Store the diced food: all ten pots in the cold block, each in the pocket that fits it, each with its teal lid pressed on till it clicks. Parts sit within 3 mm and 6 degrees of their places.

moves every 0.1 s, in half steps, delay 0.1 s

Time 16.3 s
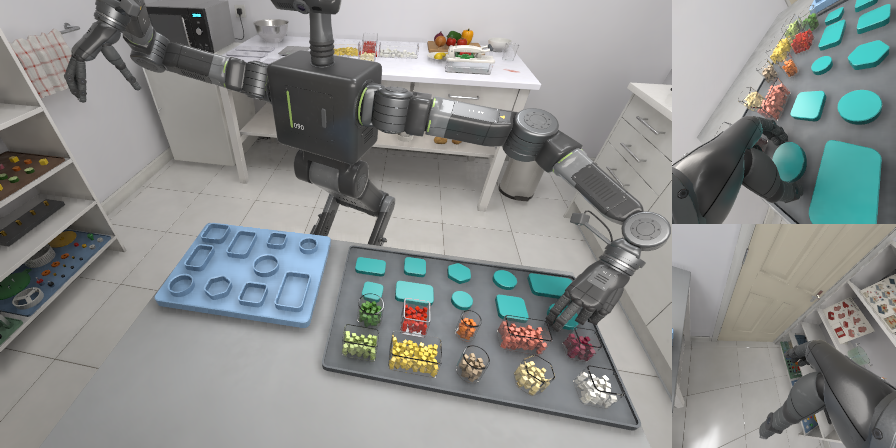C540 R368567454500600500423500436096t515488623i521606624m504606625r487607622l472604602e361564529 L625654362500600500581500559066t515492625i524412626m506412625r490460563l479461557e614588440

L499498499t501487499i499508500m500509499r500500497
Lt502475497i499514499m499515498r500500497
Lt502466492i499519498m499520496r500500497l500499498
Lt502468492i499517497m500518496
L497494500t502465491i499519497m500520496r500499498l500499498
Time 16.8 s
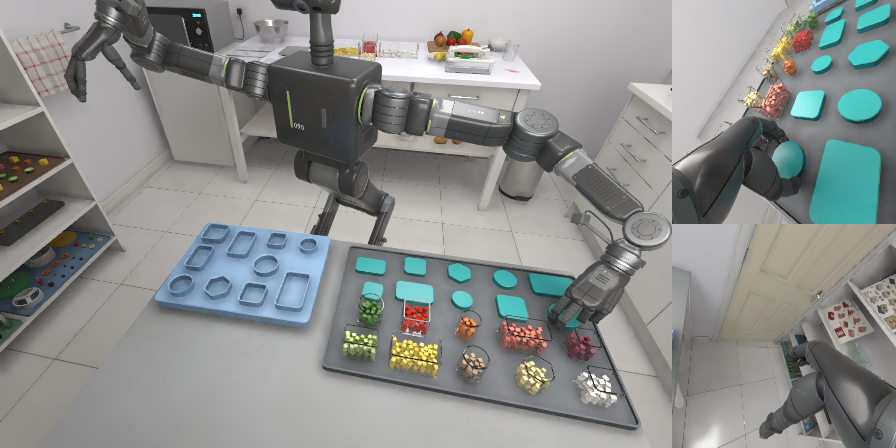C540 R368567454500600500423500436096t515488623i521606624m504606625r487607622l472604602e361564529 L625654362500600500581500559052t516485624i524418625m506418625r490460559l479460554e614588439

L497484500r500499498l500499498
L492464500
L479436501t502465490r499499499
L459420501
L425424500r499499499l500499499
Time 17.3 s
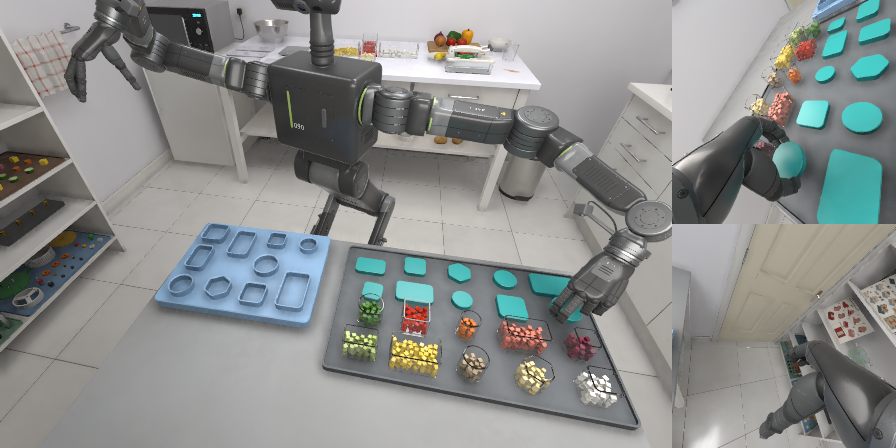C540 R368567454500600500423500436096t515488623i521606624m504606625r487607622l472604602e361564529 L622644362500600500581500559052t515486624i524419625m506419625r490459557l479459552e616586444

L395444498
L376470498
L367488498m500520495r500498499
L363498499
L363498499
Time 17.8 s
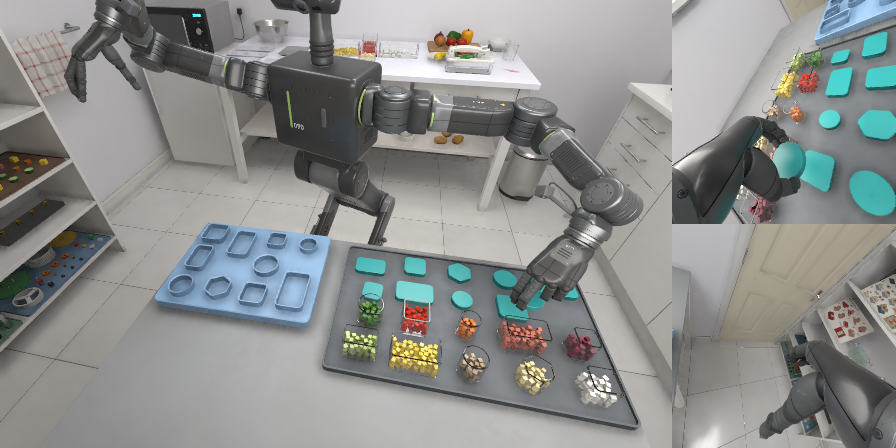C540 R368567454500600500423500436096t515488623i521606624m504606625r487607622l472604602e361564529 L593637361500600500581500559052t515486624i524419625m507419625r490457556l478458551e617583449

L363498499
L364498497e492500469
L364498497
L363498499
L366498499t504465490
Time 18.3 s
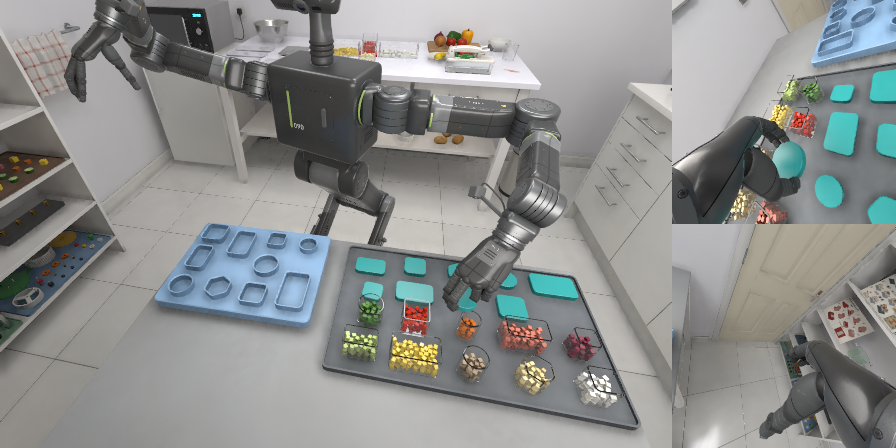C540 R368567454500600500423500436096t515488623i521606624m504606625r487607622l472604602e361564529 L559637361500600500581500559052t515486624i524419625m507419625r490457556l478458551e615582441

L364498500
L366498499500500500500
L371498499
L387498498
L408498500
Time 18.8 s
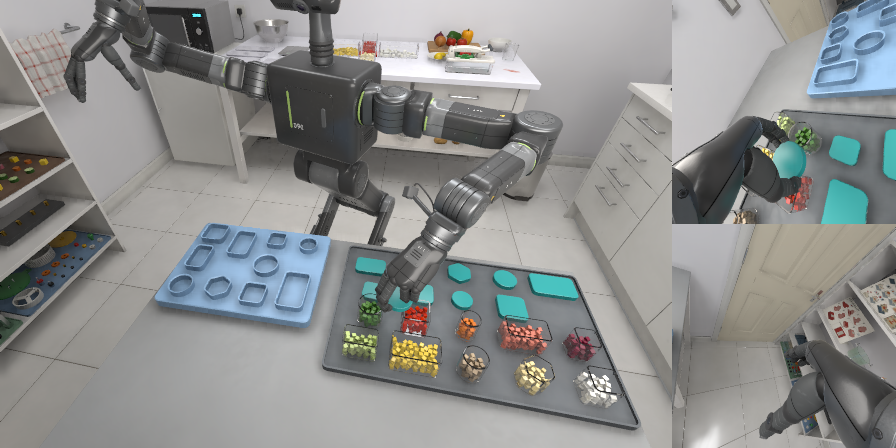C540 R367567454500600500423500436096t515488623i521606624m504606625r487607622l472604602e361564529 L527636360500600500581499559052t516486624i524419625m507419625r490457556l478458551e606583423

L442498500
L470498501
hold
hold
hold
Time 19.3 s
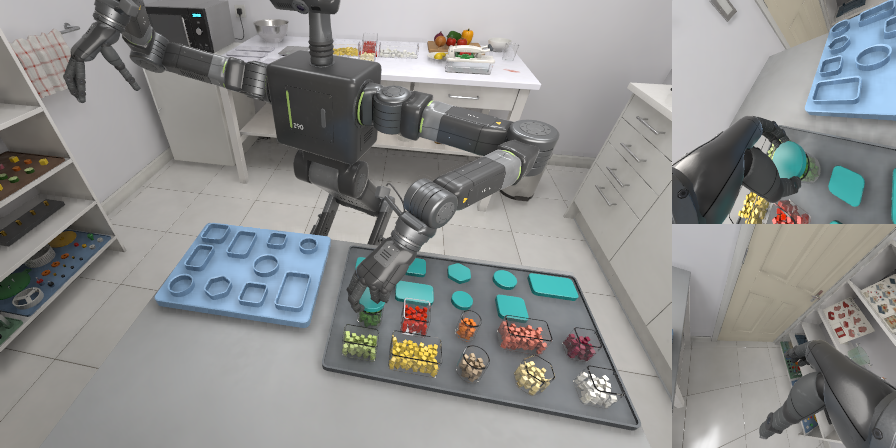C540 R367567454500600500423500436096t515488623i521606624m504606625r487607622l472604602e361564529 L519636360500600500581500559052t516486624i524419625m507419625r490457556l478458551e603584418

hold
hold
L501500501
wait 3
L501500501
L501504501
L501508501
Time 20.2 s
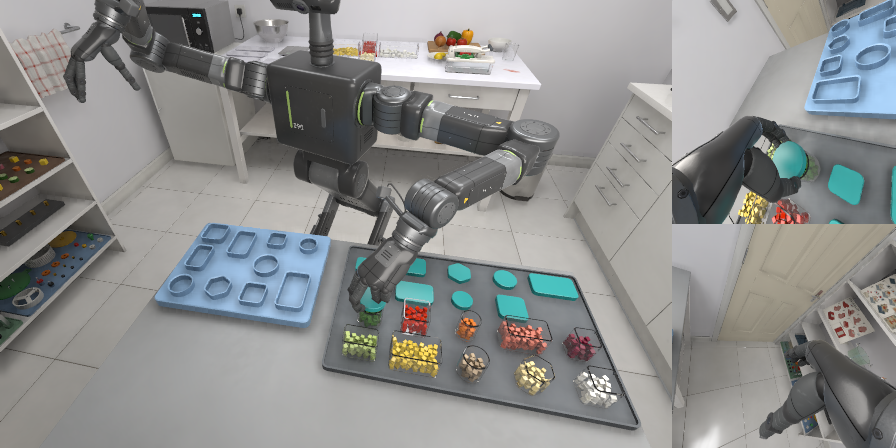C540 R367567454500600500423500436096t515488623i521606624m504606625r487607622l472604602e361564529 L519637360500600500581500559052t516486624i524419625m507419625r490457556l478458551e603584418

L501510501
L501512501
L500512500
L499512501
L499510501
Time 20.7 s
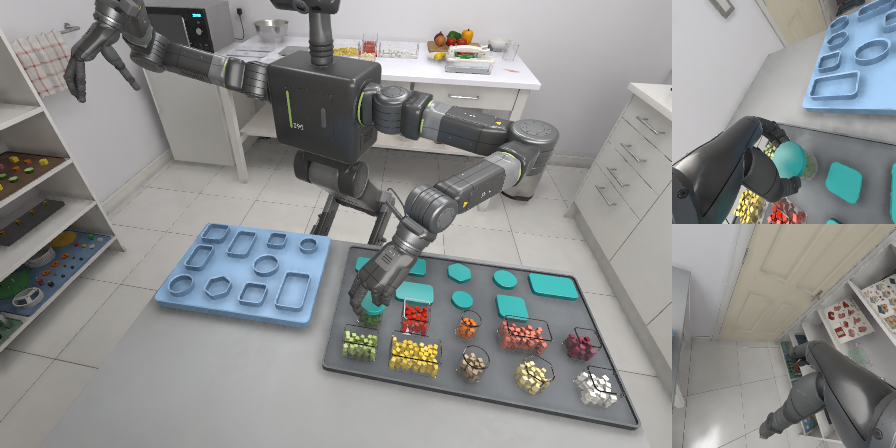C540 R367567454500600500423500436096t515488623i521606624m504606625r487607622l472604602e361564529 L520640360500600500581500559052t516486624i524419625m507419625r490457556l478458551e603585418

L499510501
L500510500
L500512500
L500512500
L500512500
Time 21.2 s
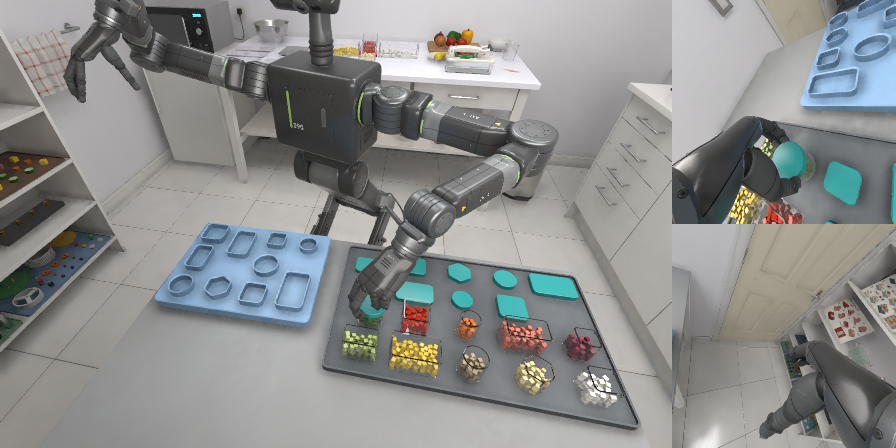C540 R367567454500600500423500436096t515488623i521606624m504606625r487607622l472604602e361564529 L519643360500600500581500559052t516486624i524420625m507419625r490457556l478458551e603585418

L500516500
L500520500
hold
hold
L501506501
L496490501
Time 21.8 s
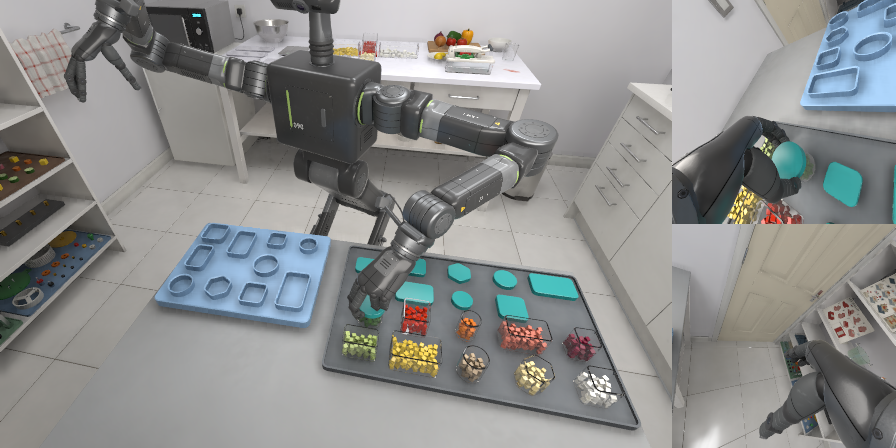C540 R367567454500600500423500436096t515488623i521606624m504606625r487607622l472604602e361564529 L519643360500600499581501559052t516487624i524420625m507420625r490457556l478458551e603585418

L476458504
L449428508
L413424517
L389444526e438492432
L375470537
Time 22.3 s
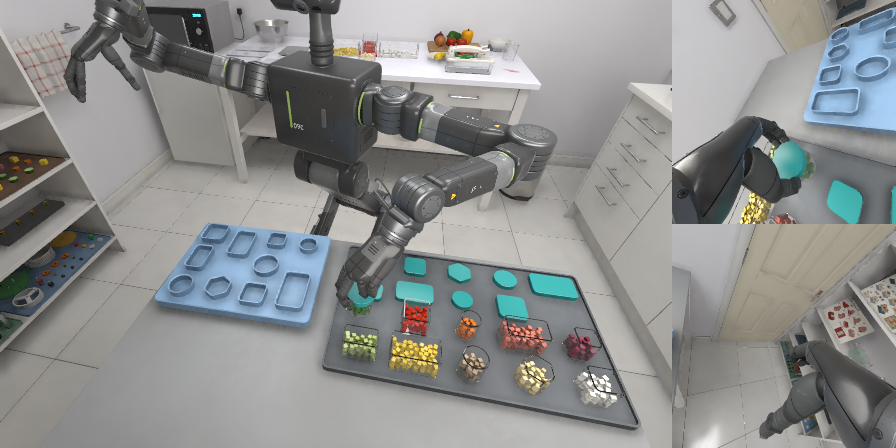C540 R367567454500600500423500436096t515488623i521606624m504606625r487607622l472604602e361564529 L507631363500600500581500559052t516486624i524420625m507419625r490457556l478458551e595585409

L375488546
L379498559
L386498566
L392498576
L397498583e399496453
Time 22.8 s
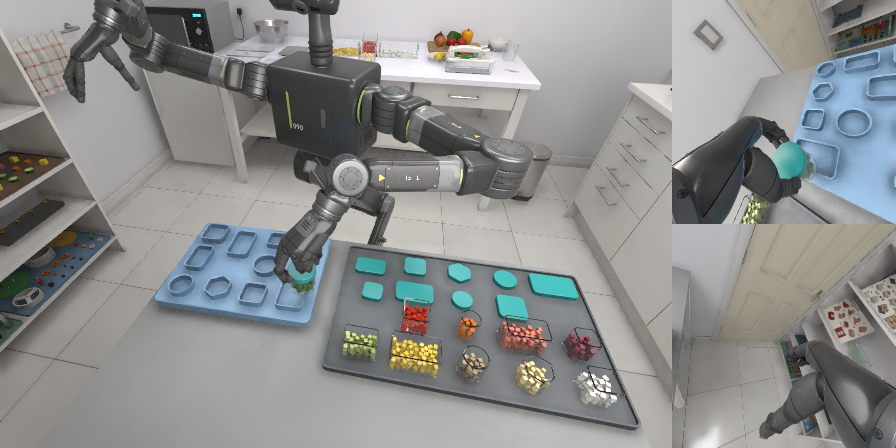C540 R367567453500600500423500436096t515488623i521606624m504606625r487607622l472604602e361564529 L477629375500600500581500559052t516486624i524420625m507419625r490457556l478458551e573585393

L411502583e407496461
L426504576e411498471
L455512554
L477514534
L494512514
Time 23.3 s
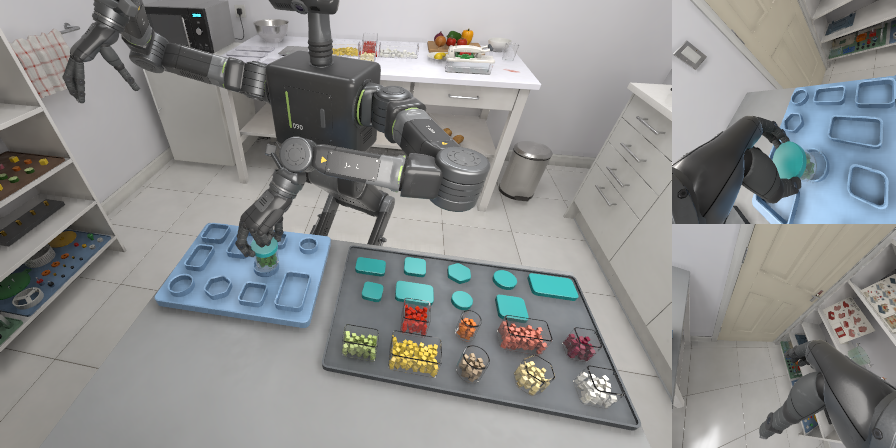C540 R367568454500600500423500436096t515488623i521606624m504606625r487607622l472604602e361564529 L458631392500600500581500559052t516486624i524420625m507419625r490457556l478458551e555585387

hold
hold
hold
Lt502464491i497517498m499519494
hold
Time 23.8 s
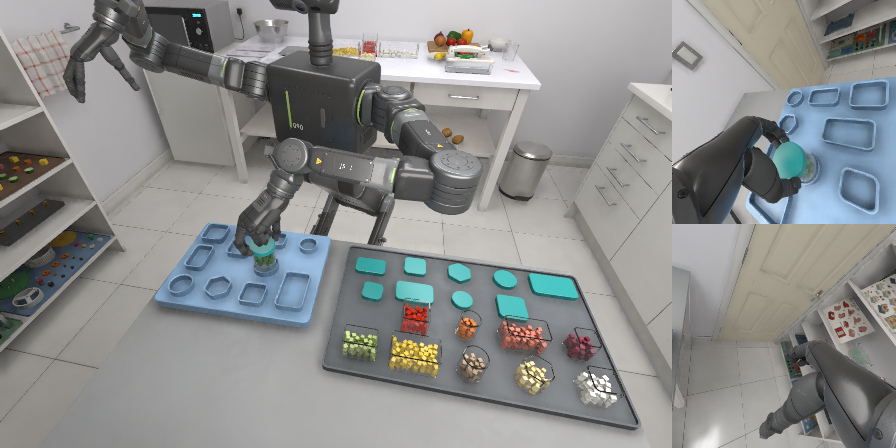C540 R367568454500600500423500436096t515488623i521606624m504606625r487607622l472604602e361564529 L458632394500600500581500559052t516486624i524420625m507419625r490457556l478458551e555586387

hold
L504498501
hold
L503498500
hold
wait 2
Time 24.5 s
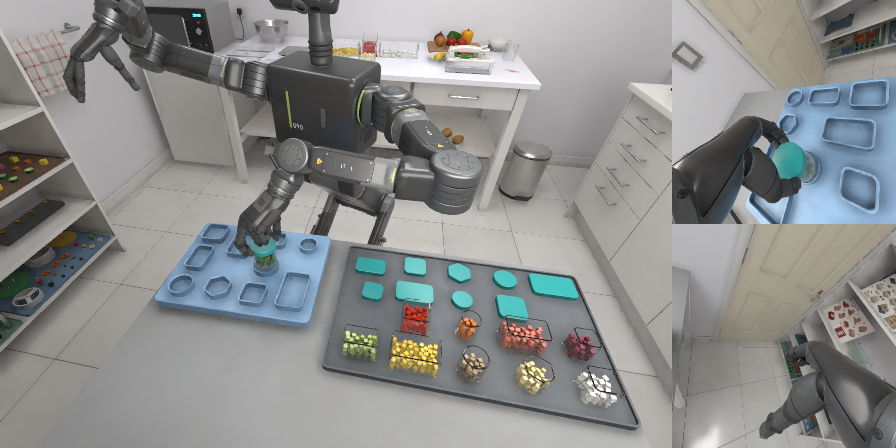C540 R367568454500600500423500436096t515488623i521606624m504606625r487607622l472604602e361564529 L458632393500600500581500559052t516487624i523420626m506420625r490457556l478458551e555586387

L501502501
L501506501t501463491i499517497
L501510501
L501510501
L501510501
L503508500
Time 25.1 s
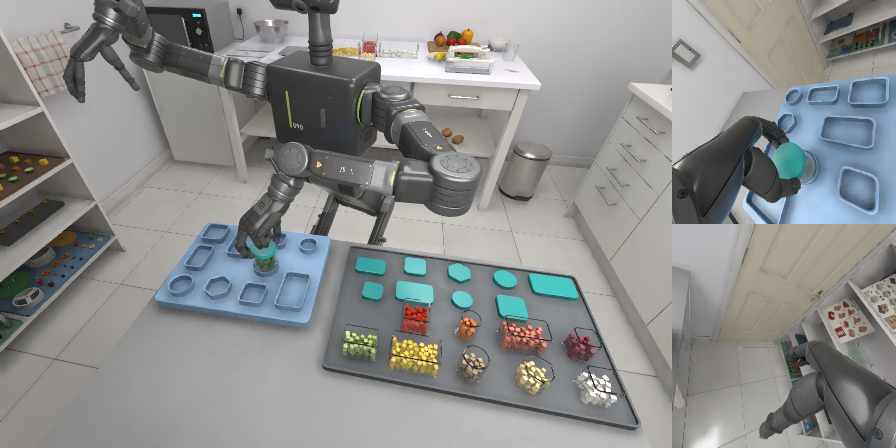C540 R367568454500600500423500436096t515488623i521606624m504606625r487607622l472604602e361564529 L458635394500600500581500559052t515487624i523420625m506420625r490457556l478458551e555587387

L503510500
L503510500
L501510501
L501508501
L501506501
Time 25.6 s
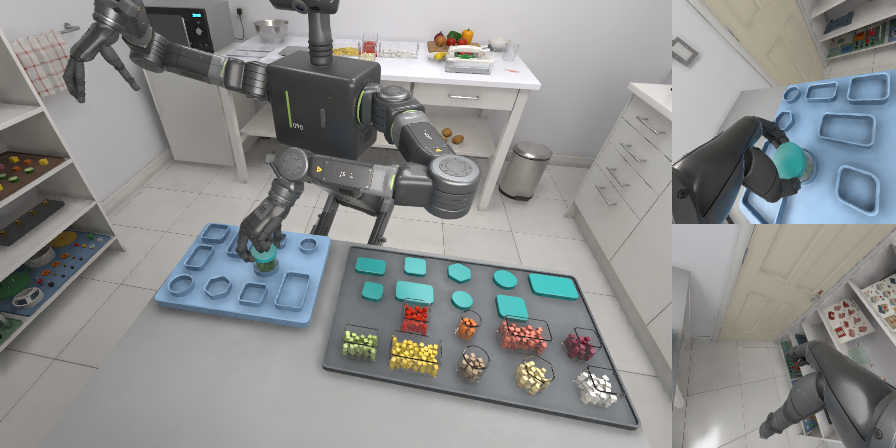C540 R367568454500600500423500436096t515488623i521606624m504606625r487607622l472604602e361564529 L458638394500600500581500559052t515487624i523420625m506420625r490457556l478458551e555589387

hold
L503500500
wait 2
Lt501481497i499508499m500510498
L503498500t499500500i500501500m500501500
Lt500501500i500499500m500499500
Lt500501500i500499500m500499500
L503498500t500501500i500498500m500498500
L503494500t500502500i500497500m500498500
L504484499t500509499i500491500m500491500r500502504l500501503
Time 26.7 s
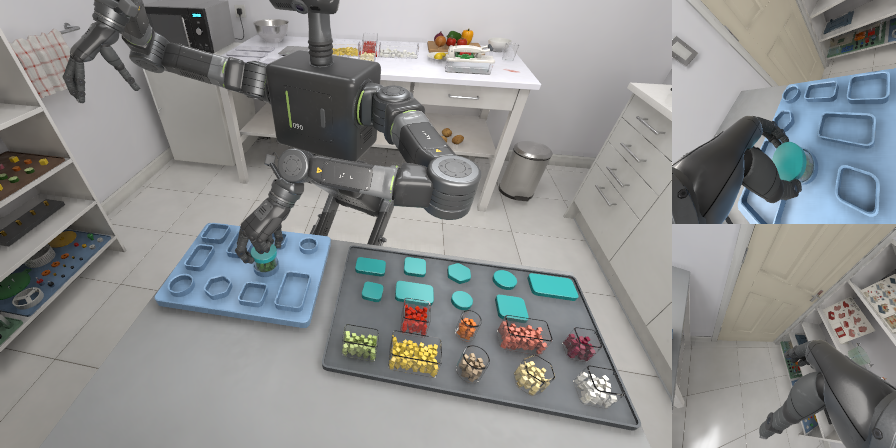C540 R367568454500600500423500436096t515488623i521606624m504606625r487607622l472604602e361564529 L458638394500600500581500559058t515490624i524417625m506417625r490457556l478458551e555589387

L511476495t500507500i500493500m500492500
L534474481500496500500t500504500i500497500m500496500r500502507l501502506
L560478464500492500500t500499500m500501500l500501504
L590486447500488500500r500500504l500500503e597486532
L610494436500486500500r500500502l500500502e617488546
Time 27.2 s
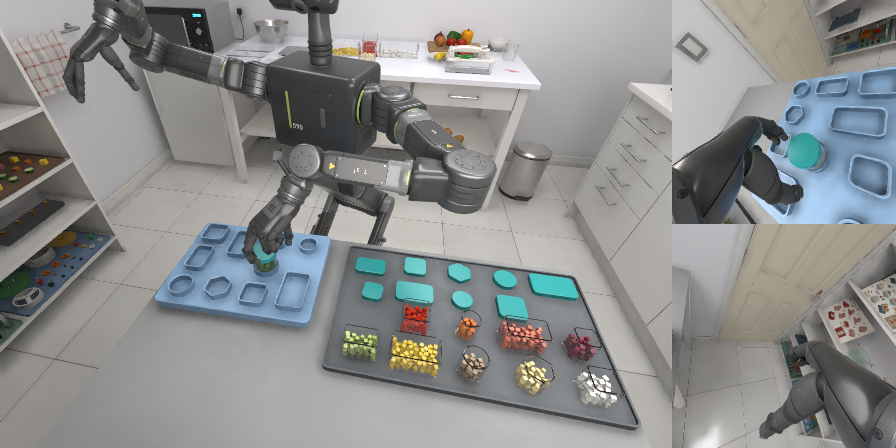C540 R367568454500600500423500436096t515488623i521606624m504606625r487607622l472604602e361564529 L468633387500600500578500562069t515495624i524411626m506411625r490459563l478460557e566586390

L623498434500484500500r500500502e621492559
L624498439500484500500e612496567
L624500444500484500500r500500502l501500501
L625498449500484500500
L627500456500484500500
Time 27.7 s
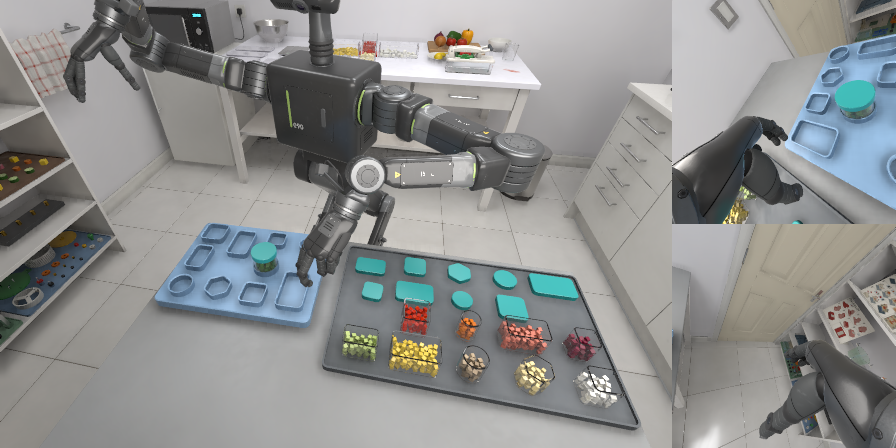C540 R367567454500600500423500436096t515488623i521606624m504606625r487607622l472604602e361564529 L499633372500600500569500573068t515495624i524411626m506411625r490459566l479460559e594585407

L624498461500484500500l500501501
L624498467500484500500
L625498471501484499500
L626500475501484499500e552496583
L626498481499484499500e542498584
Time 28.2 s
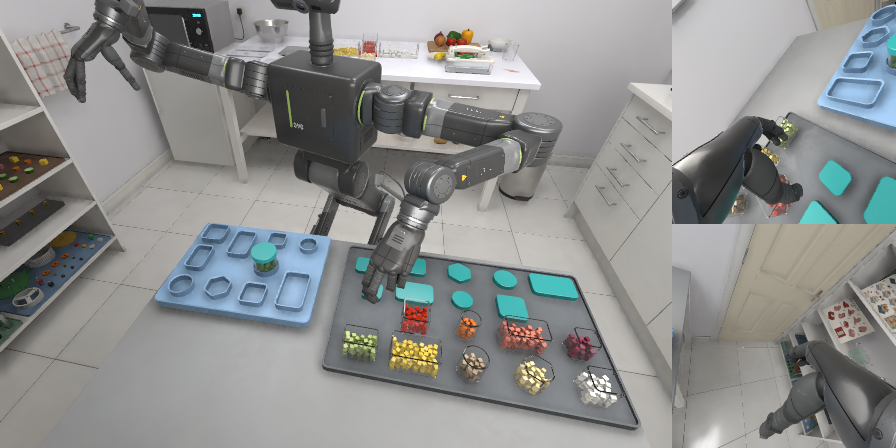C540 R367567454500600500423500436096t515488623i521606624m504606625r487607622l472604602e361564529 L531633364500600500558500581068t515495624i524411626m506411625r490459566l479461560e610583429

L625498488499484499500e538496586
L626498492500484500500e531498581
L626500498500484500500
L627500502500484500500
L629500509501484499500
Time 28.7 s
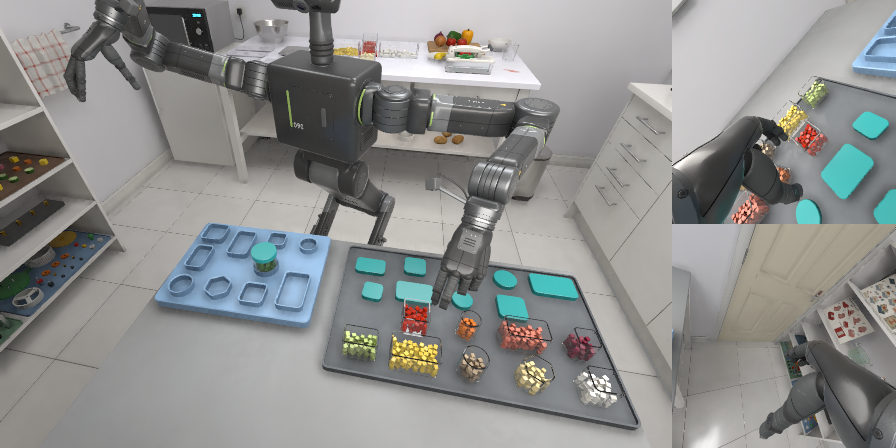C540 R367567454500600500423500436096t515488623i521606624m504606625r487607622l472604602e361564529 L563633363499600500546500589068t515495624i524412626m506411625r490459566l479461560e617582449

L627498514501484499500
L627498519501484499500
L627498525499484499500e504508565
L630498531499482499500e502512565
L627498536500484500500e500514561
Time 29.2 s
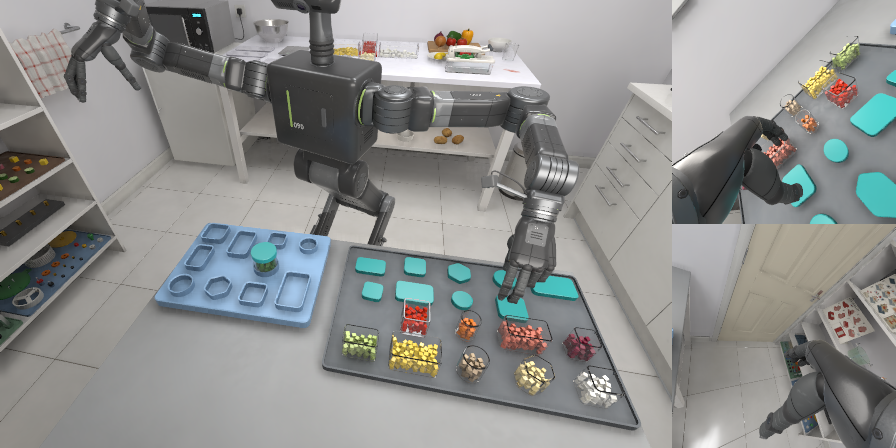C540 R368567454500600500423500436096t515488623i521606624m504606625r487607622l472604602e361564529 L595633369500600500533501594068t515495624i524411626m506411625r490459566l479461560e619583467

L629498542501484499500e498510555
L626500545501484499500e496512551
L612512545501486499500
L597520540500488500500
L566526528500492500500
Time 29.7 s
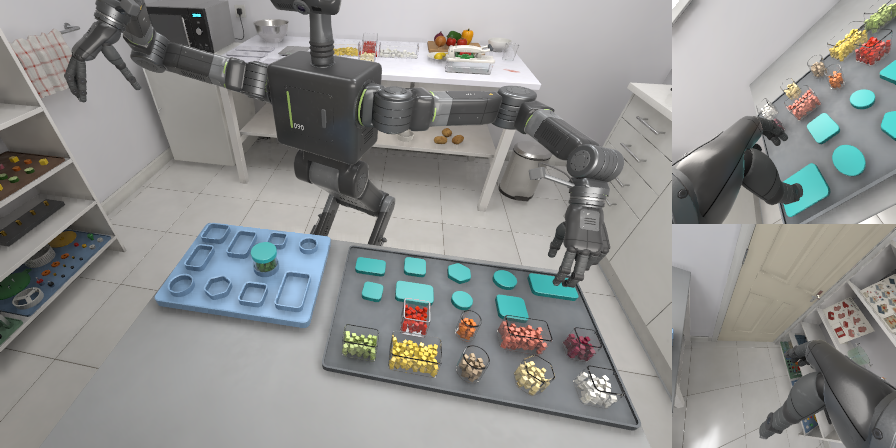C540 R368567454500600500423500436096t515488623i521606624m504606625r487607622l472604602e361564529 L625635380500600500521500598068t515495624i524412626m506411625r490459566l479461560e618586478

L535522516
L511512506501498499500
hold
hold
hold
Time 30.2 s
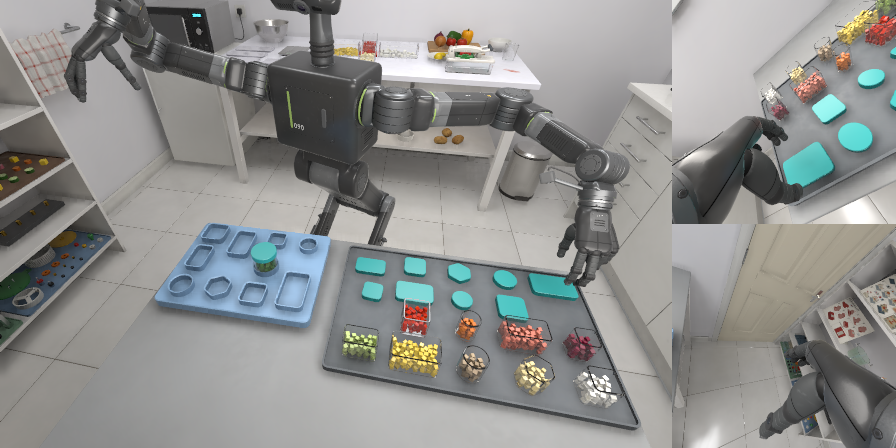C540 R368567454500600500423500436096t515488623i521606624m504606625r487607622l472604602e361564529 L630638382500600500519500598068t515495624i524412626m506411625r490459566l479461560e618588479

hold
hold
hold
L494496497
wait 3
L496516499
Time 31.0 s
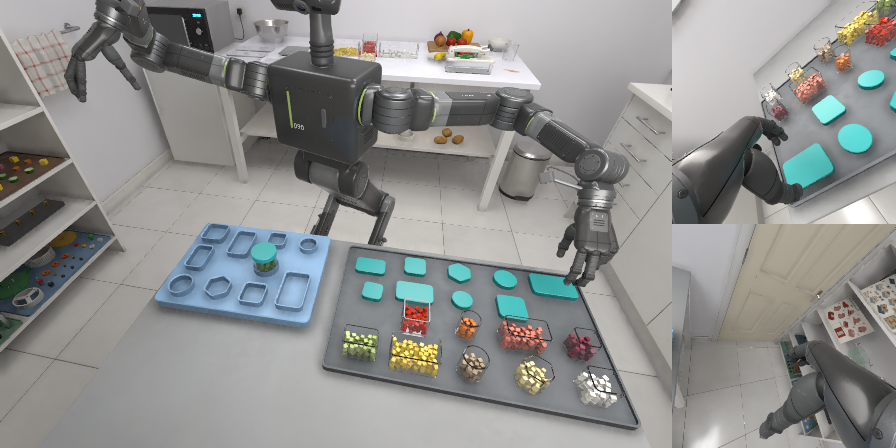C540 R368567454500600500423500436096t515488623i521606624m504606625r487607622l472604602e361564529 L629638382500600500519500598068t515495624i524412626m506411625r490459566l479461560e618587479

L496534499
L497552497499500499500
L499558499
L499550499
L499534499
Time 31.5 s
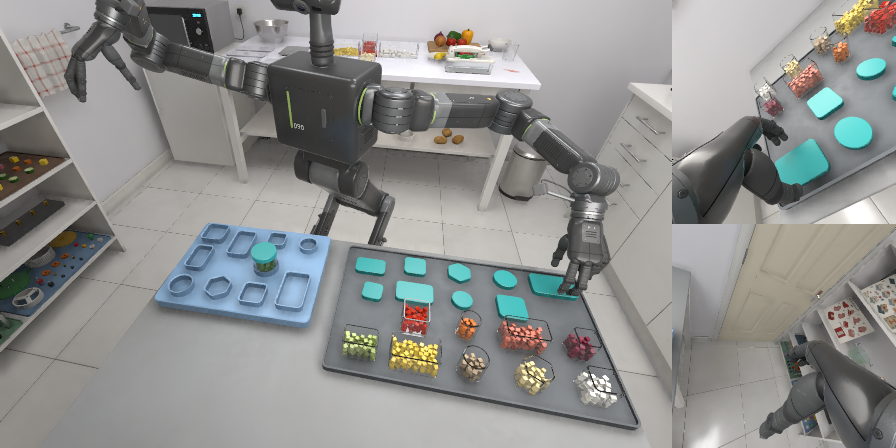C540 R368567454500600500423500436096t515488623i521606624m504606625r487607622l472604602e361564529 L629649381500600500519500598068t515495624i524412626m506411625r490459566l479461560e618591479

L497518494
L496508490
L495506489
L495510491
L496508496
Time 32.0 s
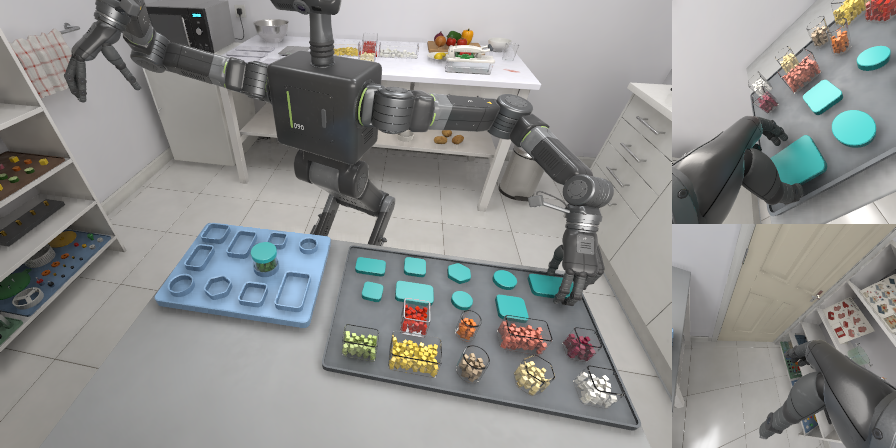C540 R368567454500600500423500436096t515488623i521606624m504606625r487607622l472604602e361564529 L629653380500600500519500598069t515495624i524412626m506411625r490459566l479461560e618592477

hold
hold
Lt500496500i500502500m500503500
Lt500494500i500504500m500505500
Lt500494500i500504500m500505500
Lt500494500i500505500m500505500
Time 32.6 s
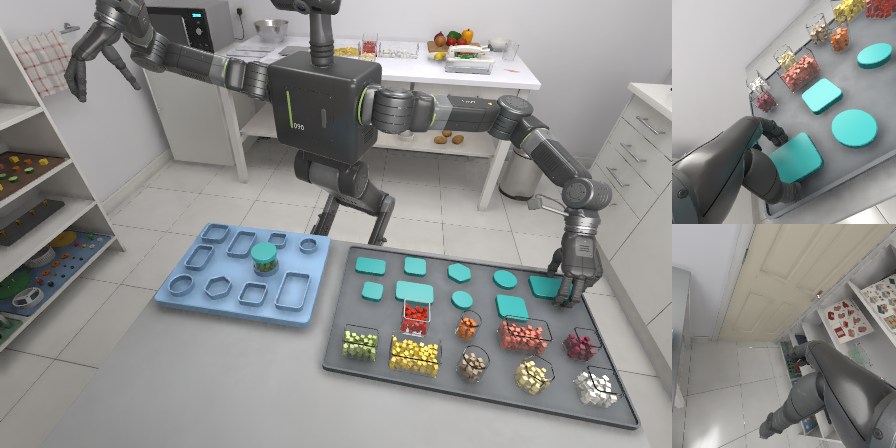C540 R368567454500600500423500436096t515488623i521606624m504606625r487607622l472604602e361564529 L629654380500600500519500598062t515491624i524414626m506415625r490459566l479461560e618593477

Lt500495500i500505500m500505500
Lt500500501m500500501
Lt501492500i500502500m500503500r500500499l500500499
Lt502478497i499508499m500509498r500500497l501499498
Lt503465492i499515498m500516496l501500497
Lt503464491i499518497m500517495r500500497l501499497
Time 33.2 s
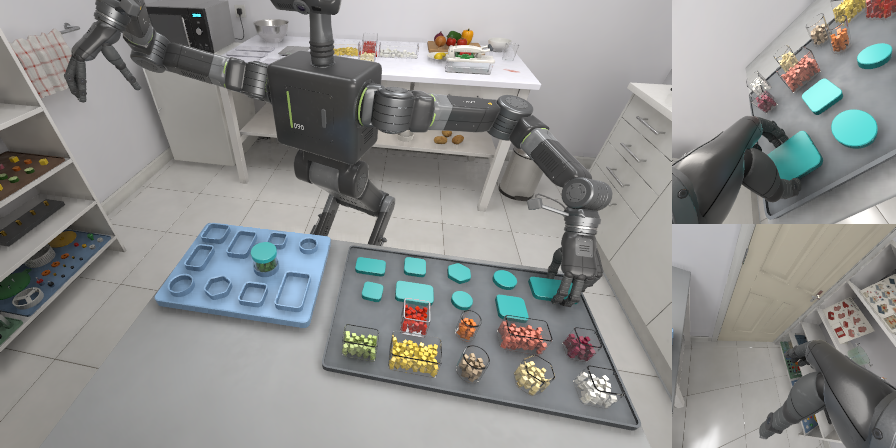C540 R368567454500600500423500436096t515488623i521606624m504606625r487607622l472604602e361564529 L629654380500600500519500598054t515487624i524417625m506418625r490459564l479461557e618592477

L499496499t503463490i499520497m499520495r500500497
L499488499r500500497l500500498
L496474499m499519495r500500497l500500498
L486448494r500500497l500500498
L472426488
L445422475t502463490r500499497l500499498
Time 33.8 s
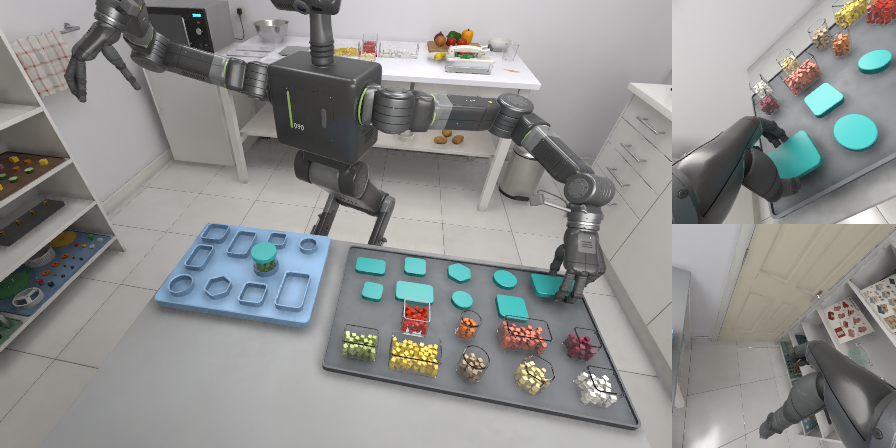C540 R368567454500600500423500436096t515488623i521606624m504606625r487607622l472604602e361564529 L628648379500600500519500598054t515487624i524418625m506418625r490460560l479460554e618589477

L420434463e503472480
L398458451e504478463
L389480446r500499498l500499499e504482452
L384496445e501482438
L382498444e498486429
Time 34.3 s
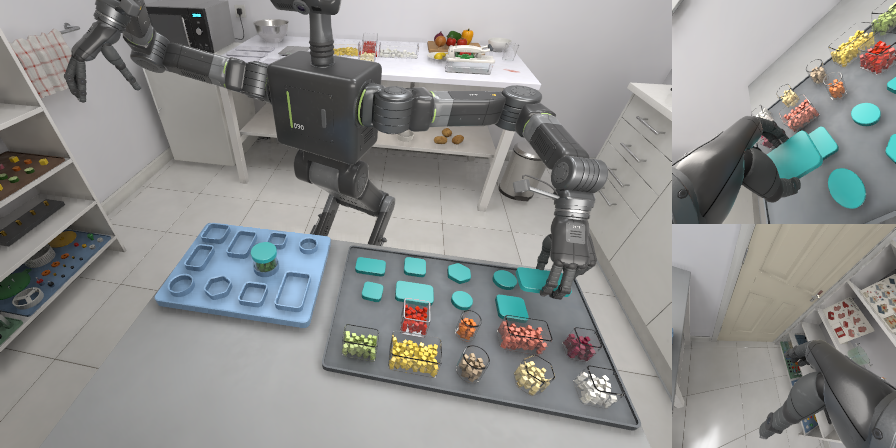C540 R367567454500600500423500436096t515488623i521606624m504606625r487607622l472604602e361564529 L606636368501600500519500598054t515487624i524418625m506418625r490458557l478459552e619583467

L381500445e496494424
L379496444e490498415
L382498444e485500409
L382500444e478506402
L382498444
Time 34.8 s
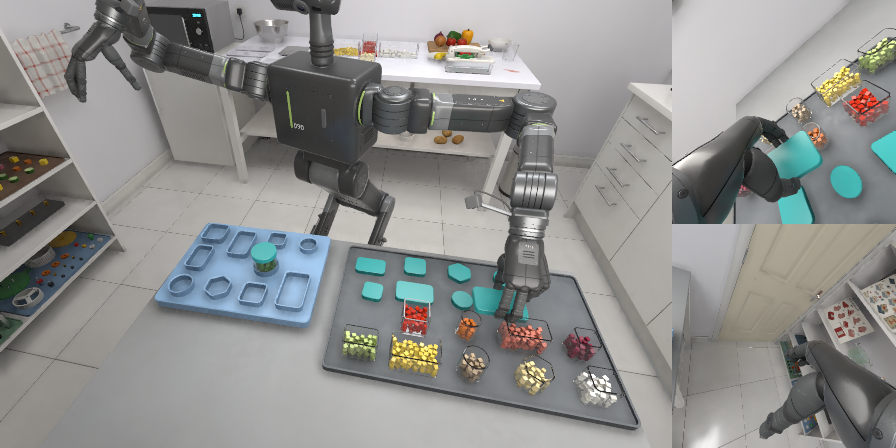C540 R368567454500600500423500436096t515488623i521606624m504606625r487607622l472604602e361564529 L577637355500600500519500598054t515487624i524418625m506418625r490458556l478459551e616582446

L384498445
L384498445
L385498447
L399498453
L416498462
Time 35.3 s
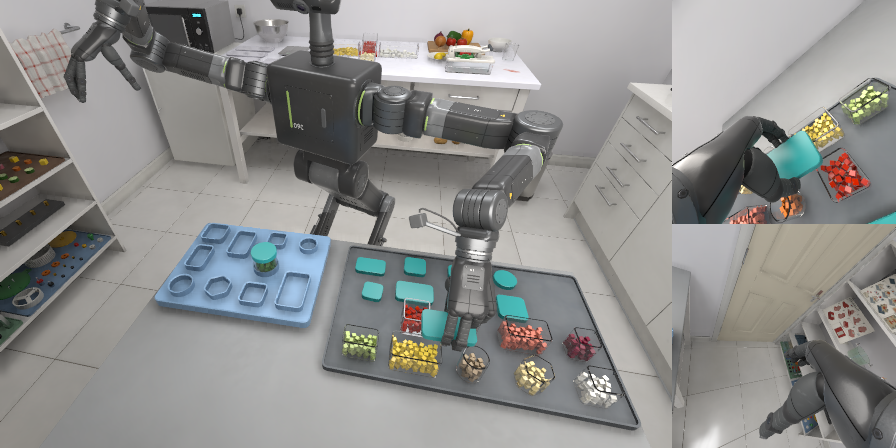C540 R367567454500600500423500436096t515488623i521606624m504606625r487607622l472604602e361564529 L549637341500600500519500598054t515487624i524418625m506418625r490458556l478459551e605584421

L442496475
L468498487
hold
L497498500
hold
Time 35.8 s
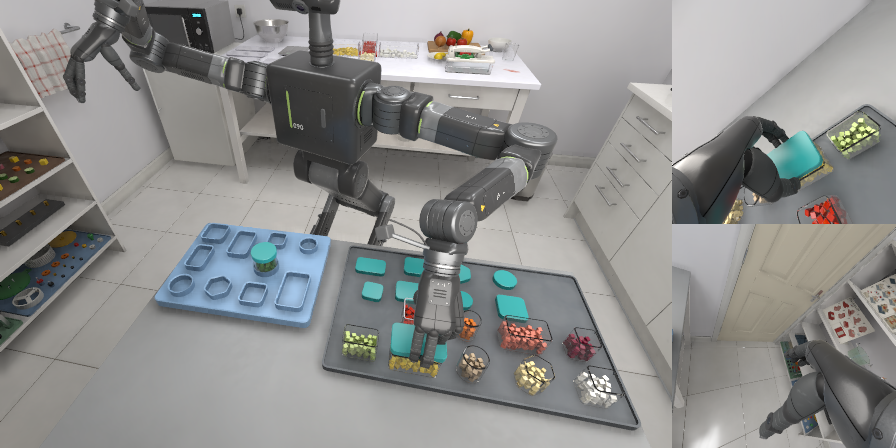C540 R367567454500600500423500436096t515488623i521606624m504606625r487607622l472604602e361564529 L538637336500600500519500598054t515487624i524418625m506418625r490458556l478459551e600585415

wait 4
L500498503
hold
hold
hold
L501500501
L500504503
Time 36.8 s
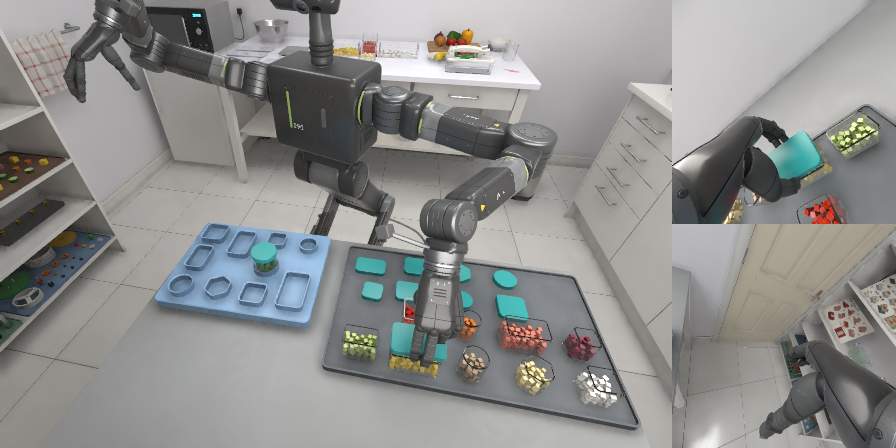C540 R367567454500600500423500436096t515488623i521606624m504606625r487607622l472604602e361564529 L538637336500600500519500598054t515487624i524418625m506418625r490458556l478459551e600584415

L501508504500502500500
L500510503
L501512501
L500512500
L499510501
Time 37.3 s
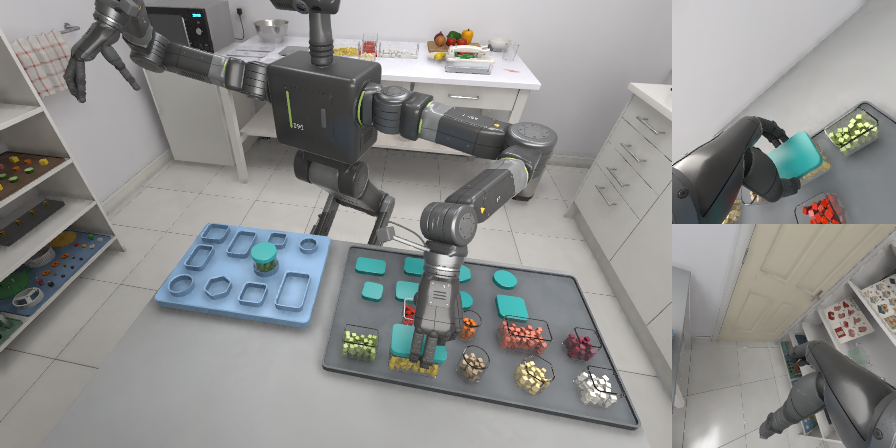C540 R367567454500600500423500436096t515488623i521606624m504606625r487607622l472604602e361564529 L539639336500600500520500598054t515487624i524418625m506418625r490458556l478459551e601585415

L499510501
L499510501
L500510500
L500510500t504463490i498520497r499499500l500500499
L499512501
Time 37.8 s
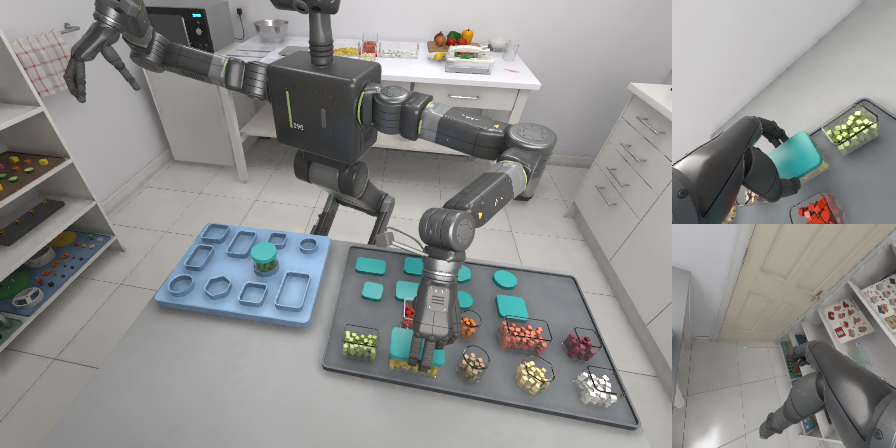C540 R367567454500600500423500436096t515488623i521606624m504606625r487607622l472604602e361564529 L539642336500600500520500598054t515487624i524418625m506418625r490458556l478459551e601585415

L499514501
L500518500
L501520501
hold
L501518501
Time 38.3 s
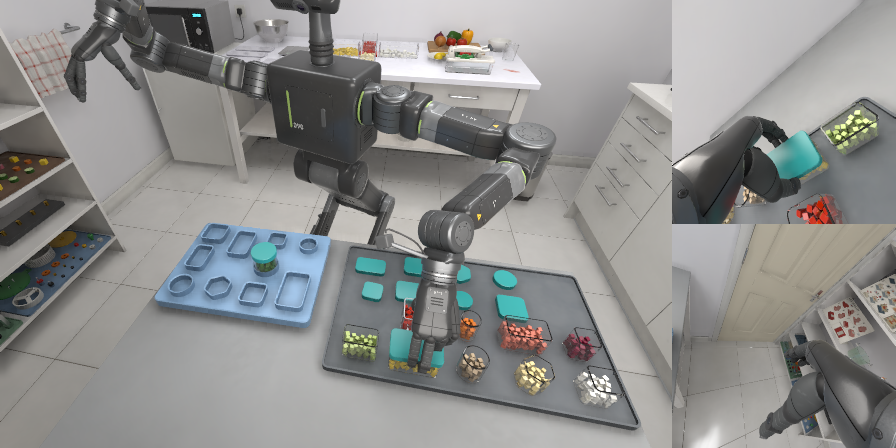C540 R367567454500600500423500436096t515488623i521606624m504606625r487607622l472604602e361564529 L538643336500600499520501598054t515487624i523418625m506418625r490457556l478459551e600585415

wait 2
L501508501
L501492501
L501462501
L499430501500502500500
L489406508499508501500
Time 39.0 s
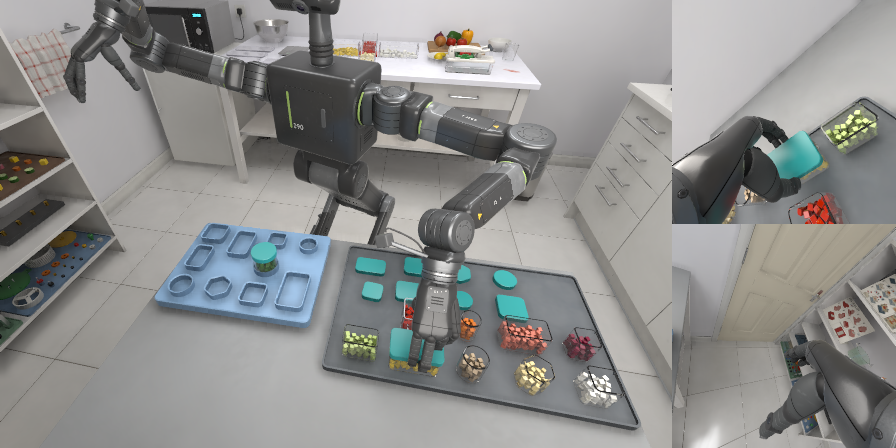C540 R367567453500600500423500436096t515488623i521606624m504606625r487607622l472604602e361564529 L539639336500600500520500598054t515487624i523418625m506418625r490457556l478459551e601585415

L476404518500516500500
L457424527500530500500
L440448536500542500500
L428474544500550500500
L424488545500554500500
